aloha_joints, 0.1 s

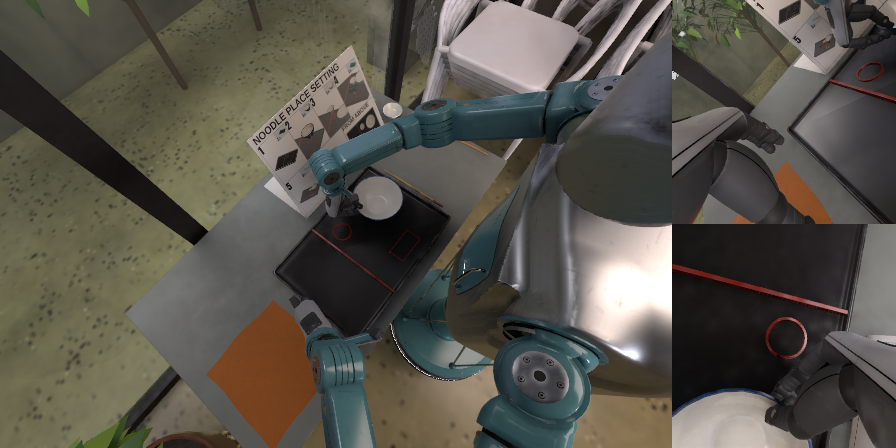R joints 68 2 -73 59 62 -96 5, 451 -45 853, -51 -50 -70, 43 56 -71, 0, tips 13 36 124, 20 50 125, 4 51 125. L joints 72 87 -84 137 53 -48 40, 385 291 955, 0 0 -100, -92 38 0, 96, tips 15 12 123, 21 -106 124, 4 -106 125. Torso joints 326. Base. Camera 272 322 1681, 23 -33 -91, -89 -46 -6
[1.264, 1.514, -1.461, 2.390, 0.925, -0.837, 0.691, 1.00, 0.015, 0.012, 0.123, 0.021, -0.106, 0.124, 0.004, -0.106, 0.125, 1.186, 0.034, -1.269, 1.024, 1.089, -1.672, 0.082, 0.00, 0.013, 0.036, 0.124, 0.020, 0.050, 0.125, 0.004, 0.051, 0.125, 0.326, 0.000, 0.000, 0.000]

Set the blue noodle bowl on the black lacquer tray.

[1.264, 1.514, -1.461, 2.390, 0.925, -0.837, 0.691, 1.00, 0.015, 0.012, 0.123, 0.021, -0.106, 0.124, 0.004, -0.106, 0.125, 1.188, 0.029, -1.270, 1.015, 1.089, -1.673, 0.080, 0.02, 0.014, 0.036, 0.124, 0.020, 0.052, 0.125, 0.004, 0.053, 0.125, 0.326, 0.000, 0.000, 0.000]
